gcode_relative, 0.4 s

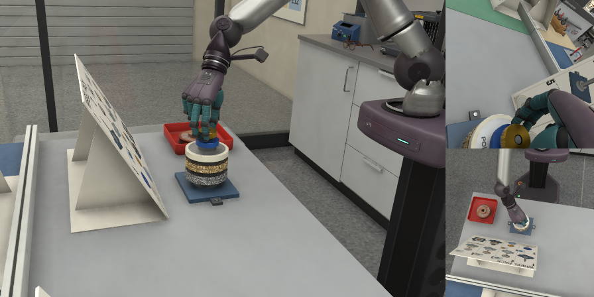R 573 -89 142, 0 0 -100, 74 67 0, 35, tips 14 20 124, 24 70 125, 6 70 125, -10 40 60, -21 40 54. Base. Camera 935 792 504, -38 -84 -39, -92 40 5

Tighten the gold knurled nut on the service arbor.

G91 G1 X-0.3 Y-0.4 Z-0.5 A-0.2 B-0.2 C-30.8 S20.2
M100 (ring) 0.2 1.5 -2.7
M100 (little) -0.6 1.9 -3.7
